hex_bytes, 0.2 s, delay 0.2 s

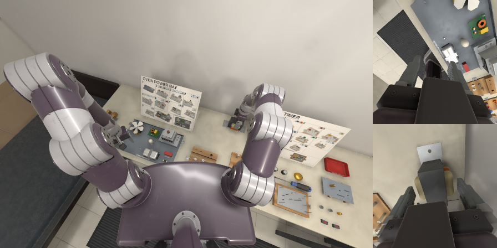R 355 830 482, 0 100 0, 35 0 94, 94. L -329 700 271, -1 100 0, 88 0 47, 62. Base. Camera 907, 0 87 48, 100 0 0

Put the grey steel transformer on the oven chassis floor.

8017FE83E800800800000800800800800800800565800800800
